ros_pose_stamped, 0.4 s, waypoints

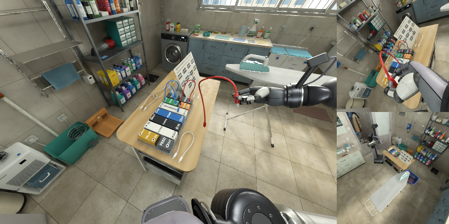R 315 -306 1231, 22 94 -25, 81 -32 -49, 2, tips 15 28 91, 15 49 92, 5 38 52, -9 36 47. Base. Head -18 48. Camera 124 -27 1464, 64 -21 -74, -31 -95 0
pose: {position: {x: 0.3151, y: -0.3058, z: 1.2309}, orientation: {x: -0.727, y: -0.315, z: -0.363, w: 0.491}}
gripper: {position: 0.0021}
thumb: {thumb_x: 0.0151, thumb_y: 0.0285, thumb_z: 0.0905}
index: {index_x: 0.0153, index_y: 0.0485, index_z: 0.0915}
middle: {middle_x: 0.0054, middle_y: 0.0378, middle_z: 0.0523}
ring: {ring_x: -0.0086, ring_y: 0.0362, ring_z: 0.0472}
base: {forward: 0.0000, left: 0.0000, turn_left: 0.000}
head: {pan: -0.314, tilt: 0.836}

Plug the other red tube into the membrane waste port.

pose: {position: {x: 0.3148, y: -0.3060, z: 1.2311}, orientation: {x: -0.728, y: -0.316, z: -0.360, w: 0.490}}
gripper: {position: 0.0000}
thumb: {thumb_x: 0.0149, thumb_y: 0.0446, thumb_z: 0.0820}
index: {index_x: 0.0192, index_y: 0.0317, index_z: 0.0792}
middle: {middle_x: 0.0054, middle_y: 0.0379, middle_z: 0.0532}
ring: {ring_x: -0.0085, ring_y: 0.0349, ring_z: 0.0484}
base: {forward: -0.0001, left: 0.0000, turn_left: 0.000}
head: {pan: -0.316, tilt: 0.836}
